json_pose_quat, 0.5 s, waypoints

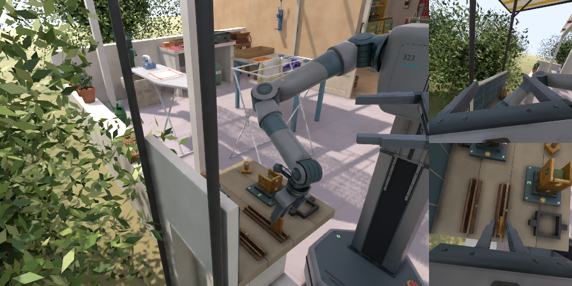R 575 -177 869, -1 -34 -94, -100 2 0, 34. L 566 21 1322, 50 -86 -12, -81 -51 30, 128. Camera 1176 265 1583, -52 -70 -49, -79 61 -4
{"right": {"position": [0.575, -0.177, 0.869], "rotation": [0.122, 0.689, -0.704, 0.120], "gripper": 0.034}, "left": {"position": [0.566, 0.021, 1.322], "rotation": [0.417, 0.698, -0.270, 0.516], "gripper": 0.128}}

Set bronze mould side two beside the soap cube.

{"right": {"position": [0.574, -0.179, 0.897], "rotation": [0.122, 0.692, -0.701, 0.119], "gripper": 0.000}, "left": {"position": [0.567, 0.021, 1.322]}}
